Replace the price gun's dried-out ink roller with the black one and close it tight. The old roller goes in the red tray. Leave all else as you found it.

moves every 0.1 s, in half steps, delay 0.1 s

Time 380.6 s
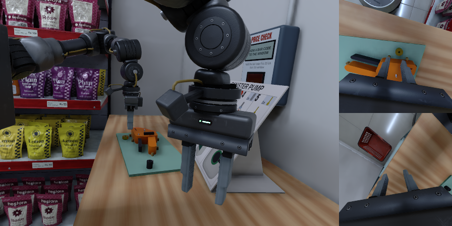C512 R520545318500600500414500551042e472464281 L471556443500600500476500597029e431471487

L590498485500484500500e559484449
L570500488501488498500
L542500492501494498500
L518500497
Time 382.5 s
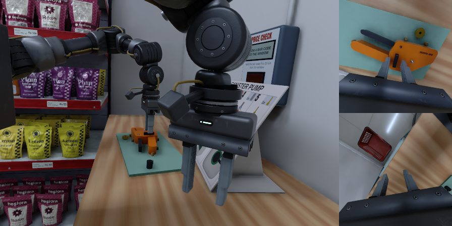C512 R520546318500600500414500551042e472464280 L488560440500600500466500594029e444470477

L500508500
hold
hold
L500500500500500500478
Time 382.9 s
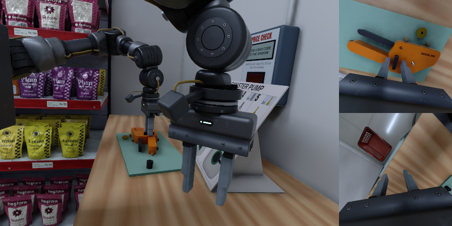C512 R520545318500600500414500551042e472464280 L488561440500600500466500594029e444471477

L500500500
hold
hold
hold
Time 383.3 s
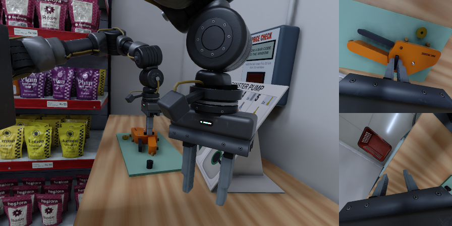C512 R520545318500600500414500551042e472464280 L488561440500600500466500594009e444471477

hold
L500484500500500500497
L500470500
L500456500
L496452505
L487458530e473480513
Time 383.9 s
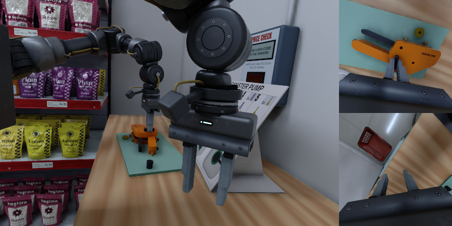C512 R520546318500600500414500551042e472464280 L488557440500600500466500594008e443469477

L478472560e455488531
L468486587
L464494600
L461500605
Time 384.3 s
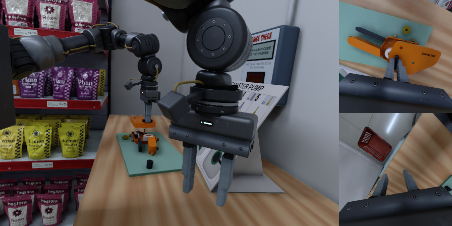C512 R520546318500600500414500551042e472464280 L485550450500600500466500594008e435467482

L461502603
L462504601e438524540
L465512596e447522532
L475540570
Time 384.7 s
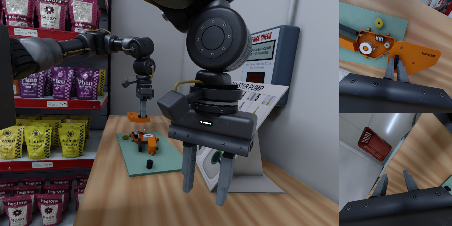C512 R520546318500600500414500551042e472464280 L476551473500600499466501594008e419473494

L485568535
L495572511
L499558502
L500534500
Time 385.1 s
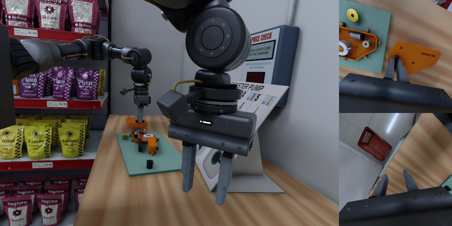C512 R520545318500600500414500551042e472464280 L474561480500600500466500594008e417478496

L498520499
hold
hold
hold
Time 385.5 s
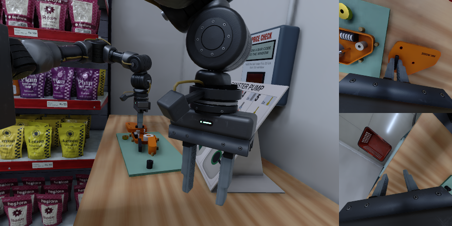C512 R520545318500600500414500551042e472464280 L474567480500600500466500594008e418480496

hold
hold
L500500500500500500522
hold
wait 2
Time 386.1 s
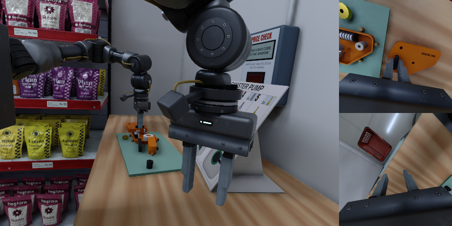C512 R520545318500600500414500551042e472464280 L474567480500600500466500594020e418480496

hold
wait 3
L501484498
L501468498500504500500
L501458498500522500500e497476495
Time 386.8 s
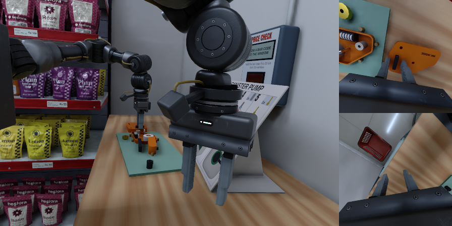C512 R520546318500600500414500551042e472464280 L474566480500600500466500594030e418480496

L498460493500546500500
L501470475500570500500
L502480457502586501500
L502490444502594501500
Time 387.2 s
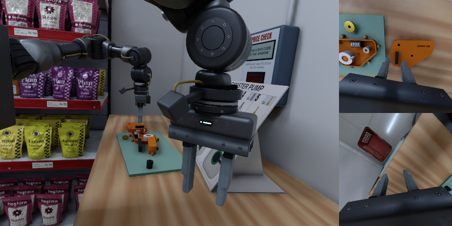C512 R520545318500600500414500551042e472464281 L474558478501600500493500600030e417476495

L504496438499594502500e524478484
L503500440499592502500e527478481
L502500442500590500500e527480481
L501500448500580500500e521486485
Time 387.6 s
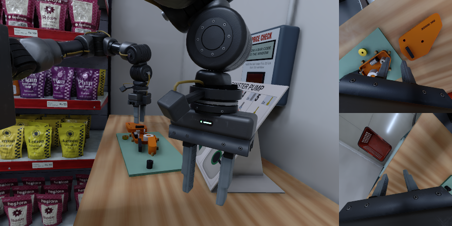C512 R520545318500600500414500551042e472464281 L475557467500600500554500584030e422472492

L502502457500568500500e521488485
L502506471500550500500
L501506484498534499500
L500506494498518499500
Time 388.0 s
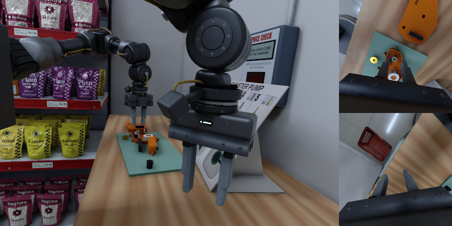C512 R520545318500600500414500551042e472464281 L475558458500600501587500550030e426470489

hold
L500502500
hold
hold
L500522500
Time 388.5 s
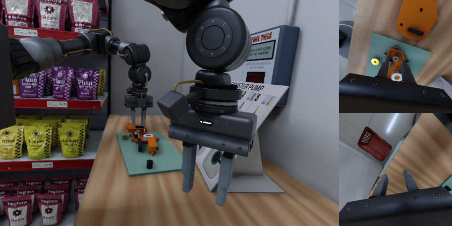C512 R520545318500600500414500551042e472464281 L475559458500600500591500543030e426470489

L500542500
L499542502
L501524502
L500508500
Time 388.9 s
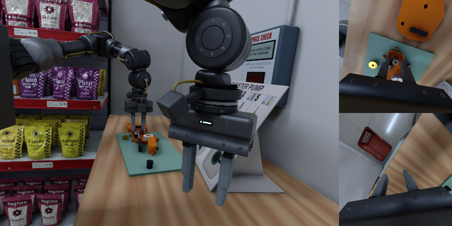C512 R520546318500600500414500551042e472464280 L475565458500600500590500543030e428474490

hold
hold
L500500500500500500483
hold
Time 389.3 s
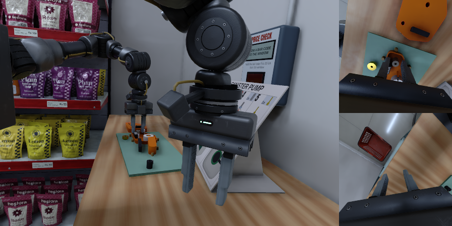C512 R520545318500600500414500551042e472464280 L475566458500600500590500543030e428474490

hold
hold
hold
hold
L500490500
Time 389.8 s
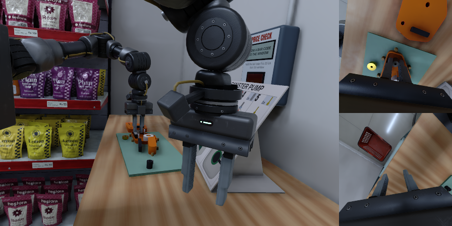C512 R520545318500600500414500551042e472464280 L475566458500600500590500543016e428474490

L500478500
L500468500
L501464502502504501500
L509456519509516505500e507464483
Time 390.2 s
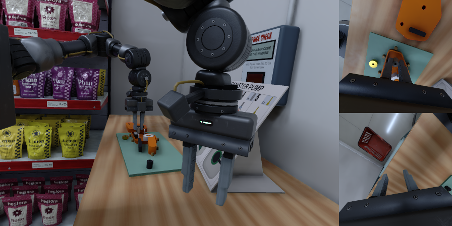C512 R520545318500600500414500551042e472464281 L475561458500600500591500543016e427473490

L521450542517528507500
L536460569521538508500
L547480589523542507500
L551494601524542505500
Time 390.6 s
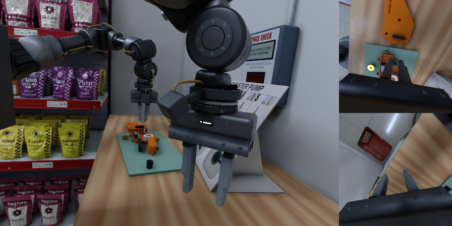C512 R520545318500600500414500551042e472464280 L481553470497599512598500520016e431466485

L555500604525542501500e527492479
L558498601525542499500
L560498599526544497500
L565498597526544497500e518524497
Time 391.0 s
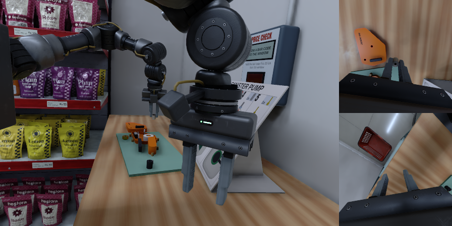C512 R520545318500600500414500551042e472464280 L493553490502596528600500491016e436465481

L572498594525544495500e513538506
L578498590525542493500e512548510
L581498585524542490500e511552512
L585498579524544488500e509554513
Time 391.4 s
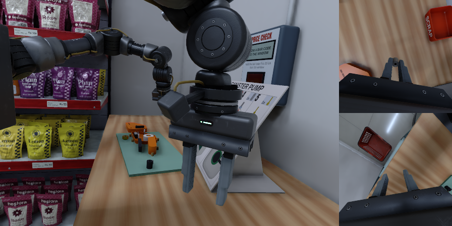C512 R520545318500600500414500551042e472464280 L506552505513591539594501466016e438471481

L588498576522544488500e507554511
L590498575521544485500e508550509
L592498575522542483500e509550505
L591498573520542483500e510552501
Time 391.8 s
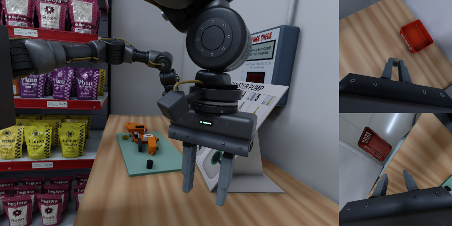C512 R520545318500600500414500551042e472464280 L523552520532583545580501440016e441481483

L585504567518540482500e516548494
L565518548513536483500
L541528529511528484500
L519524514507518490500
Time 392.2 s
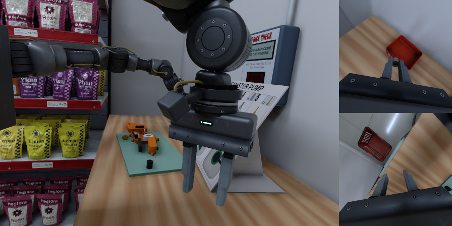C512 R520546318500600500414500551042e471464280 L538554531552575542562501422016e444489482

hold
hold
hold
hold
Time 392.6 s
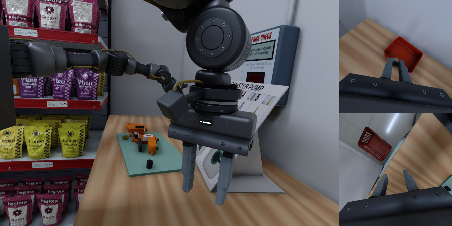C512 R520545318500600500414500551042e471464281 L539556532557572541558500419016e443493483

hold
B501500500
B510500500
B523500500
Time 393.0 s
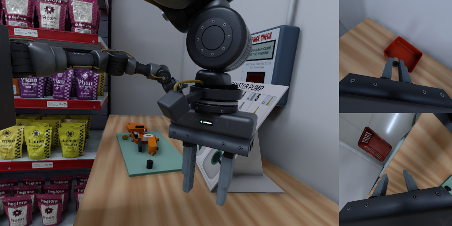C512 R520545318500600500414500551042e472464281 L539556532557572541558500419016e443493483

L506504500 B532500500
B530500500
L504504499 B517500500
hold
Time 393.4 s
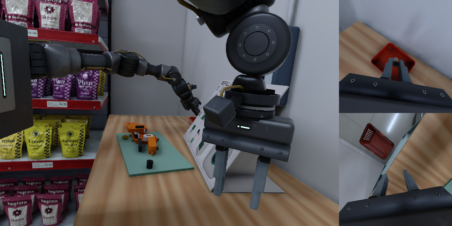C512 R534547318499600500414499551042e483464281 L553558532556572541558501419016e454493483

hold
hold
hold
hold
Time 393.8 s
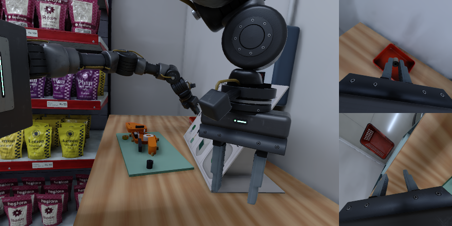C512 R531544318501600500414500551042e484464280 L550555533557571541558500419016e455493484

hold
hold
hold
hold
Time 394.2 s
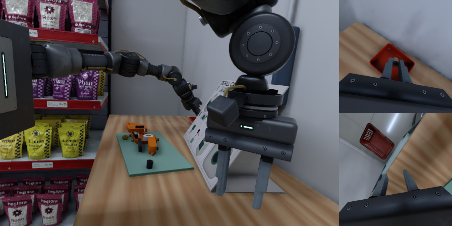C512 R533546318500600500414499551042e484464281 L552557532556572541558501419016e456493483

hold
L502524499
L500540500
L496548499
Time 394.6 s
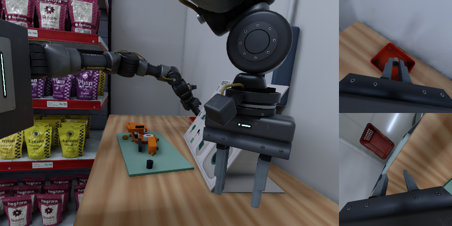C512 R533546318500600500414500551042e484464281 L552560532556572541558501419016e456495483

L498542499
L498534499
L500522500
hold
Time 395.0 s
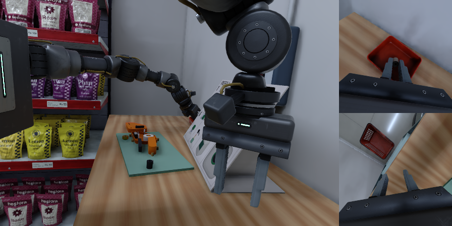C512 R533546318500600500414500551042e484464281 L551567532556572541558500419016e456498483

hold
hold
hold
L500502500500500500500
hold
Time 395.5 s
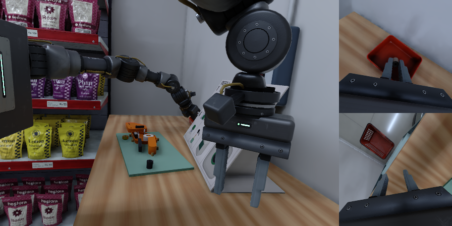C512 R532545318500600500414500551042e484464281 L551567532557571541558500419016e456499483

hold
hold
L500502500500500500513
hold
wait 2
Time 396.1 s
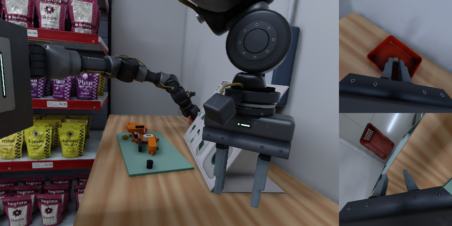C512 R532545318500600500414500551042e484464281 L551567532557571541558500419019e456499483

hold
hold
hold
L500498500
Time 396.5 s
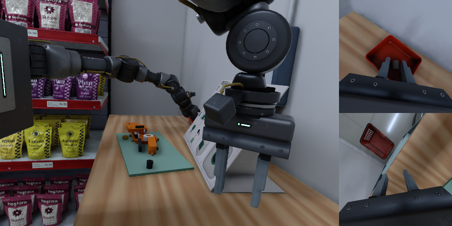C512 R533545318500600500414500551042e484464281 L551567532557571541558500419029e456499483

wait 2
L500472500499500502500
L497444497497500503500
L482430484496498505500
L459438469493496508500
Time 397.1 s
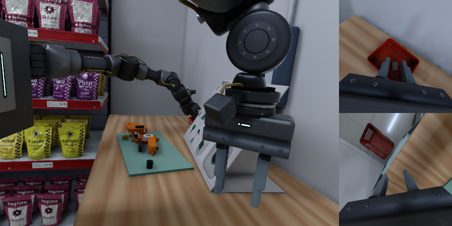C512 R533546318500600500414500551042e484464281 L551560532556572540558500419029e454494484

L434460449493494510500
L416482438490492512500
L408498429490492512500
L406502428490492512500
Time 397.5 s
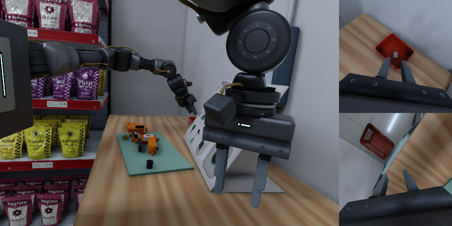C512 R533545318500600500414500551042e484464281 L540554524550577539561500421029e445488490

L405502426490494512500
L405502426490494514500e452490521
L405502426490492514500e458490517
L405504426490492514500e467496513
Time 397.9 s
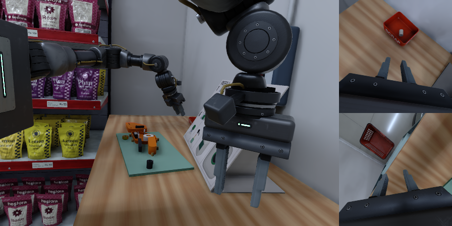C512 R533545318500600500414500551042e484464281 L522553509543583536565500424029e433486496

L406504424490492512500e472496510
L411504421490492512500e477484506
L420504412488492511500e495470496
L435504403488492513500e514462488
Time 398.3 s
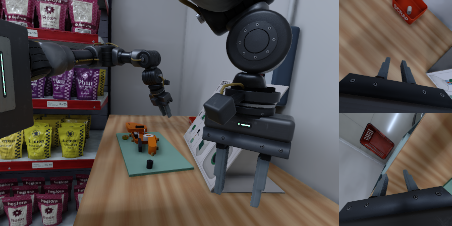C512 R532546318500600500414500551042e484464281 L502554493534588532569500428029e427483498

L455502391488492513500e539446474
L473502386488492513500e560440459
L489502382488492513500e575432445
L496504380488494513500e579440438
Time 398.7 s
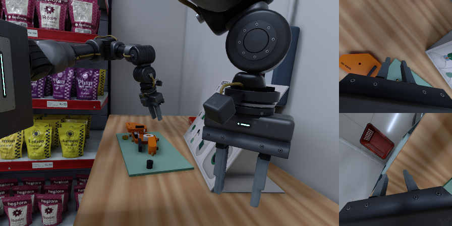C512 R533545318500600500414500551042e484464281 L494554475527592528572500431029e433475494

L500502379488494511500e581452432
L500502379488492511500e579464432
L502502380488492511500e575472428
L502504380488492511500e572478427
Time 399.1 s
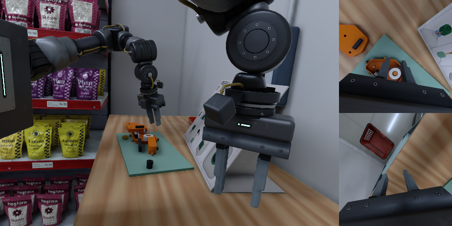C512 R533545318500600500414500551042e484464281 L494554452519596522575500434029e448465481

L504502380487494509500e563482429
L504500380487494509500e559486428
L502500382487494509500e555490427
L502502382486492511500e554496424
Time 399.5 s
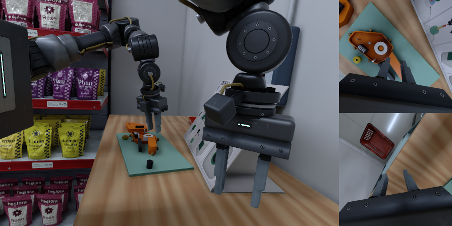C512 R533546318500600500414500551042e484464281 L494555428512598516578500438029e461461466

L504500382487492509500e547496426
L503500384487494509500e543500425
L503502384487494509500
L504506388487494509500
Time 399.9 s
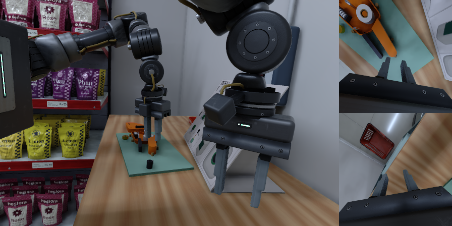C512 R533546318500600500414500551042e484464281 L495555402504600507582501442029e473461447

L503518411489494507500
L501528440492496506500
L500526471
L499514489496498499500
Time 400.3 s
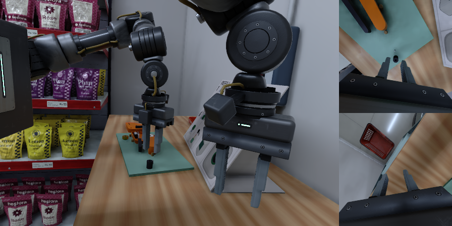C512 R533546318500600500414500551042e484464281 L495558387499600501583501445029e478464439

hold
hold
hold
hold
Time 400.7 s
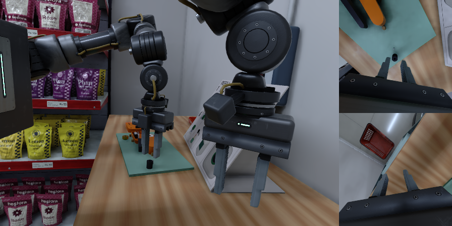C512 R532545318500600500414500551042e484464281 L495560385500600500584500446029e479466439

L498520501
L495540503
L495540503
L498524499
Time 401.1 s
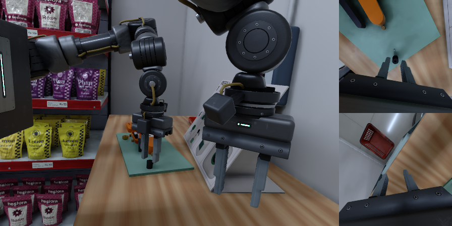C512 R532545318500600500414500551042e484464281 L494564386500600500584500446029e480468439

hold
L498502499
hold
L499500502500500500484
